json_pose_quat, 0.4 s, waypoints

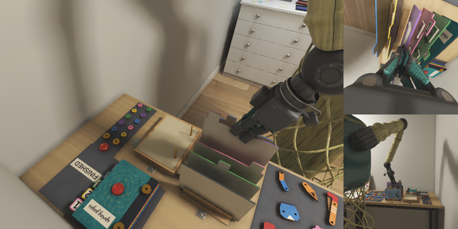R 542 36 1012, 18 -29 -94, 83 56 -1, 2. Base. Camera 834 220 1375, -31 -62 -72, -91 42 3
{"arm": {"position": [0.542, 0.036, 1.012], "rotation": [0.151, 0.462, 0.870, -0.085], "gripper": 0.002}, "base": [0.000, 0.000, 0.000]}

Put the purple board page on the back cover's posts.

{"arm": {"position": [0.554, 0.020, 1.099], "rotation": [0.109, 0.488, 0.860, -0.103], "gripper": 0.000}}
